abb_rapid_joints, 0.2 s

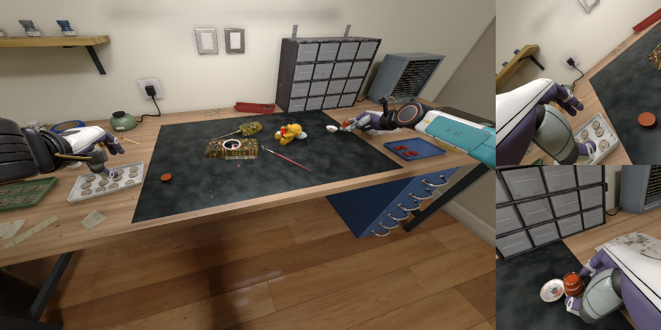R joints 73 70 -63 65 -83 30 -138, 702 -537 30, 49 54 -68, 74 -67 0, 7, tips 15 30 123, 15 71 123, 7 33 70, -8 29 64, -17 31 57. L joints 132 69 -122 136 37 -65 86, 551 235 102, 34 2 -94, -94 -5 -34, 50, tips 15 -15 122, 24 -80 123, 6 -80 123, -8 -31 78, -19 -32 70. Torso joints 205. Camera 186 -17 356, 74 -15 -66, -20 -98 0
T_ROB_R: MoveAbsJ [73.0,70.2,-62.7,65.1,-82.7,29.8,-138.2], vmax, fine, tool0;
T_ROB_R: g_MoveTo 6.8;
T_ROB_R: Set_thumb [14.7,30.2,122.5];
T_ROB_R: Set_index [15.2,71.5,122.9];
T_ROB_R: Set_middle [7.1,32.6,69.8];
T_ROB_R: Set_ring [-7.6,29.0,64.1];
T_ROB_R: Set_little [-17.0,30.6,57.1];
T_ROB_L: MoveAbsJ [132.2,69.1,-121.6,136.0,36.5,-65.3,85.7], vmax, fine, tool0;
T_ROB_L: g_MoveTo 50.3;
T_ROB_L: Set_thumb [14.6,-14.8,122.1];
T_ROB_L: Set_index [23.6,-80.0,122.9];
T_ROB_L: Set_middle [6.3,-80.1,122.8];
T_ROB_L: Set_ring [-8.4,-31.1,78.0];
T_ROB_L: Set_little [-18.6,-32.4,70.3];
Set_torso [204.9];

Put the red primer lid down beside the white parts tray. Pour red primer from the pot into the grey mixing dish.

T_ROB_R: MoveAbsJ [78.2,68.6,-66.6,65.4,-94.3,35.6,-131.4], vmax, fine, tool0;
T_ROB_R: g_MoveTo 0.0;
T_ROB_R: Set_thumb [15.7,42.2,118.6];
T_ROB_R: Set_index [16.6,59.5,121.0];
T_ROB_R: Set_middle [7.0,32.7,70.0];
T_ROB_R: Set_ring [-8.7,28.9,63.5];
T_ROB_R: Set_little [-16.0,31.0,58.3];
T_ROB_L: MoveAbsJ [132.2,69.2,-121.6,136.0,36.5,-65.2,85.7], vmax, fine, tool0;
T_ROB_L: g_MoveTo 50.2;
T_ROB_L: Set_thumb [14.5,-15.1,122.1];
T_ROB_L: Set_index [23.6,-80.3,123.0];
T_ROB_L: Set_middle [6.3,-80.0,122.8];
T_ROB_L: Set_ring [-8.9,-31.1,77.7];
T_ROB_L: Set_little [-18.0,-32.3,70.9];
